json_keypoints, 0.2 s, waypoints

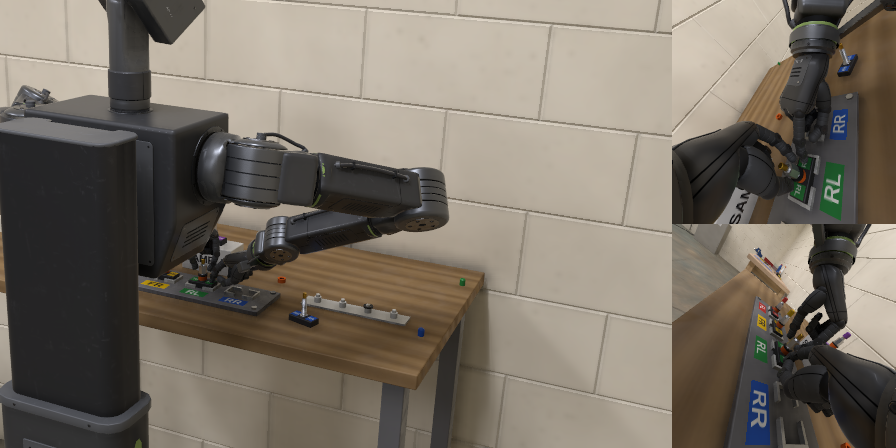R 366 -18 877, 9 20 -97, 41 88 22, 0, tips 27 65 79, 24 92 102, 5 34 54, -8 32 49, -19 31 45. L 378 56 917, 0 0 -100, -75 67 0, 5, tips 5 -27 105, 23 -52 105, 6 -38 58, -9 -35 52, -18 -34 47. Base. Camera -1072 -769 1567, 89 33 -31, 36 -93 5
{"right": {"points": [355.2, -43.0, 993.5, 362.1, -27.3, 874.3, 370.3, -9.6, 878.8], "thumb": [27.4, 65.5, 79.1], "index": [24.0, 92.3, 101.8], "middle": [4.9, 33.6, 53.7], "ring": [-8.4, 31.6, 49.4], "little": [-18.7, 31.1, 45.4]}, "left": {"points": [378.0, 56.5, 1037.1, 368.5, 64.5, 917.1, 387.0, 48.0, 917.1], "thumb": [4.9, -27.2, 104.5], "index": [23.0, -51.8, 105.2], "middle": [5.7, -37.6, 58.0], "ring": [-8.6, -35.0, 52.1], "little": [-18.2, -33.7, 47.1]}, "base": [0.0, 0.0, 0.000]}

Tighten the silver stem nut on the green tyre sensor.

{"right": {"points": [355.5, -42.3, 991.0, 361.9, -28.1, 871.6, 370.1, -10.4, 875.8], "thumb": [27.5, 65.6, 79.0], "index": [23.1, 85.4, 104.4], "middle": [4.8, 33.5, 54.3], "ring": [-8.4, 31.8, 49.6], "little": [-18.5, 31.5, 46.1]}, "left": {"points": [378.3, 56.4, 1037.0, 366.9, 66.1, 917.0, 389.1, 46.3, 917.0], "thumb": [15.1, -24.7, 104.0], "index": [12.8, -54.3, 104.8], "middle": [5.6, -37.6, 57.6], "ring": [-8.6, -35.0, 51.8], "little": [-17.9, -33.7, 47.1]}}
